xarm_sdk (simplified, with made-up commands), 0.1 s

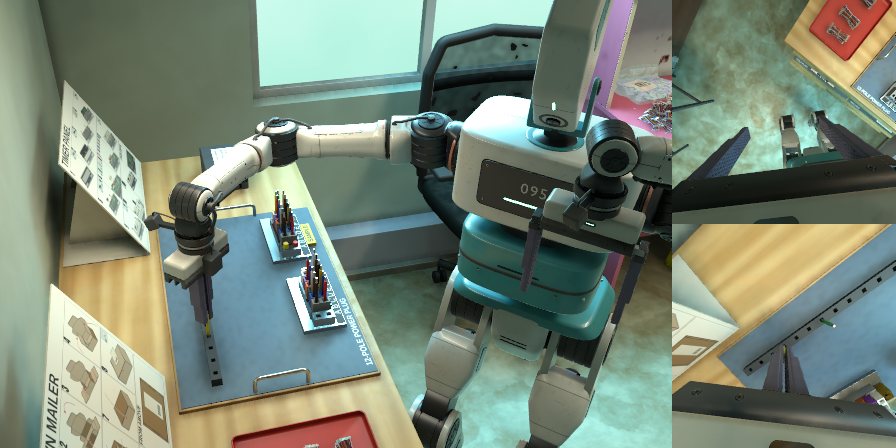R 488 -491 86, 0 0 -100, -100 -2 0, 5. L 350 130 314, 0 0 -100, 0 -100 0, 128. Base. Camera 1253 233 1035, -71 -40 -58, -51 86 2
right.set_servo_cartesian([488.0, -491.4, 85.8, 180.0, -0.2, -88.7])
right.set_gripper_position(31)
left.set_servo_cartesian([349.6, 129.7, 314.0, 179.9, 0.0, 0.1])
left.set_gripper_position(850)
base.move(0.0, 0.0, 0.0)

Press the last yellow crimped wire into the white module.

right.set_servo_cartesian([488.0, -491.4, 86.8, 180.1, -0.1, -88.7])
right.set_gripper_position(3)
base.move(-0.2, 0.0, 0.0)
